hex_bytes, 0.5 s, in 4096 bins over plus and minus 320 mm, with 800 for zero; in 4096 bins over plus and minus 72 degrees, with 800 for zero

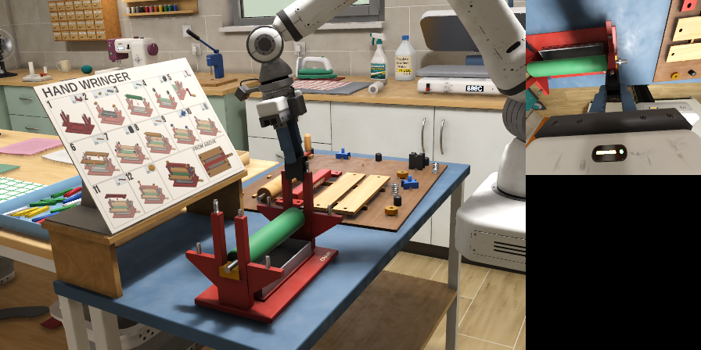R 43 312 1105, 20 97 -11, 50 0 86, 24. Base. Camera 528, -2 30 95, 100 6 0

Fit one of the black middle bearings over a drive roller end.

8547FD952800800800FFF800800800
